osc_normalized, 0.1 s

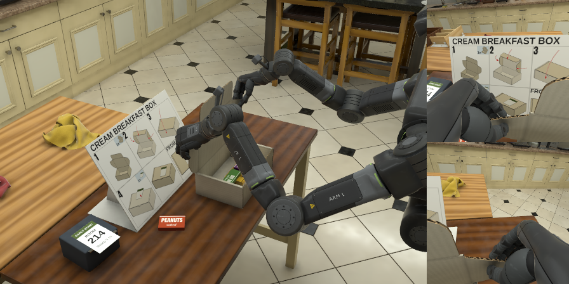R 653 -165 212, 23 44 -87, 88 -47 0, 7, tips 15 31 124, 21 52 126, 4 53 125, -13 58 122, -28 53 109. L 653 167 212, 24 -44 -86, -88 -47 0, 6, tips 14 -31 124, 21 -52 125, 4 -52 126, -13 -58 122, -28 -53 109. Base. Camera 29 1181 969, 40 -75 -53, -88 -47 -1

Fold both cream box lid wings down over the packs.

[-0.028, 0.007, 0.005, 0.010, 0.012, -0.107, 0.98, 0.006, 0.043, -0.012, 0.000, -0.021, -0.011, 0.000, -0.015, -0.006, 0.000, 0.000, 0.000, 0.000, -0.006, 0.000, -0.029, -0.014, -0.002, -0.007, 0.012, 0.105, 1.00, 0.004, -0.038, -0.019, -0.006, 0.020, -0.008, 0.000, 0.012, -0.006, 0.000, 0.000, 0.000, 0.000, 0.000, 0.000, 0.000, 0.000, 0.000]
